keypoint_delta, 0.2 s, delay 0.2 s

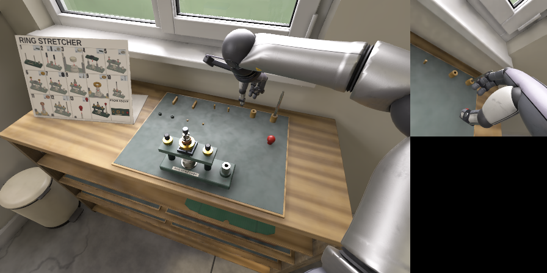R 125 344 453, -1 100 0, 70 1 72, 37, tips 13 15 104, 20 64 105, 5 64 105, -8 34 55. Base. Head -12 49. Camera 1337, 0 75 66, 100 0 0

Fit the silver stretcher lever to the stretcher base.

R594515563492501505511500497t500500500i500500500m500500500r500500500 B500500500
